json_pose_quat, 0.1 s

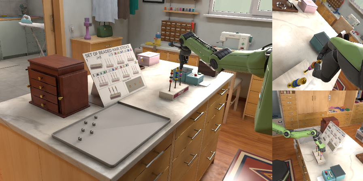R 532 -709 155, 0 0 -100, 25 -97 0, 3, tips 17 33 106, 18 58 108, 7 44 74, -10 40 66. Base. Camera 193 725 551, 38 -85 -36, -91 -42 4
{"arm": {"position": [0.532, -0.709, 0.155], "rotation": [0.000, -0.992, -0.128, 0.000], "gripper": 0.003, "thumb": [0.017, 0.033, 0.106], "index": [0.018, 0.058, 0.108], "middle": [0.007, 0.044, 0.074], "ring": [-0.010, 0.040, 0.066]}, "base": [0.000, 0.000, 0.000]}

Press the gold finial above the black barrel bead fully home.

{"arm": {"gripper": 0.000, "thumb": [0.018, 0.035, 0.105], "index": [0.019, 0.055, 0.106], "middle": [0.007, 0.044, 0.071], "ring": [-0.010, 0.040, 0.063]}}
